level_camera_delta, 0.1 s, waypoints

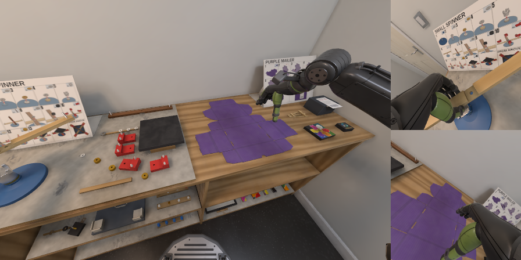R 287 303 436, 0 100 0, -16 0 99, 96, tips 15 -12 123, 21 106 124, 4 106 125, -13 107 122, -28 104 102. L -654 331 245, 3 100 3, 82 -1 -57, 25, tips 16 -25 125, 22 -64 126, 4 -65 125, -12 -64 122, -27 -60 109. Base. Head 0 44. Camera 511, 0 69 72, 100 0 0

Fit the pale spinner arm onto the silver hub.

R501500500501500500500t500500500i500500500m500500500r500500500l500500500 L465514461500495500486t502475492i498514496m499505498r500503499l500500500 B500500500 E501500
